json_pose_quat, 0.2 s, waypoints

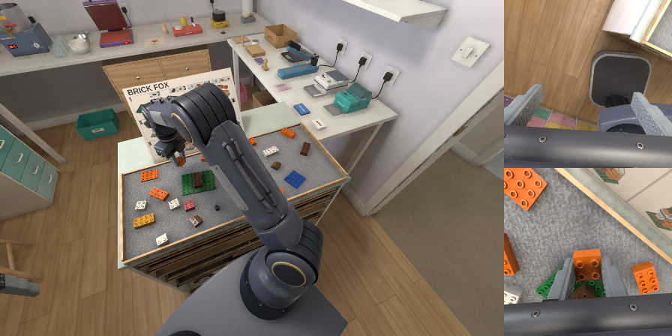R 587 -155 71, 0 0 -100, 41 -91 0, 30. L 328 291 234, 0 0 -100, 0 -100 0, 110. Base. Head -40 52. Camera 30 -47 660, 47 -40 -79, -65 -76 0
{"right": {"position": [0.587, -0.155, 0.071], "rotation": [0.001, -0.978, -0.208, -0.003], "gripper": 0.030}, "left": {"position": [0.328, 0.291, 0.234], "rotation": [0.001, 1.000, 0.000, -0.001], "gripper": 0.110}, "base": [0.000, 0.000, 0.000], "head": [-0.706, 0.911]}

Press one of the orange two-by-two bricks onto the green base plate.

{"right": {"position": [0.547, -0.178, 0.076], "rotation": [-0.002, -0.938, -0.348, 0.001], "gripper": 0.000}, "left": {"rotation": [0.000, 1.000, 0.000, -0.001]}, "head": [-0.705, 0.911]}
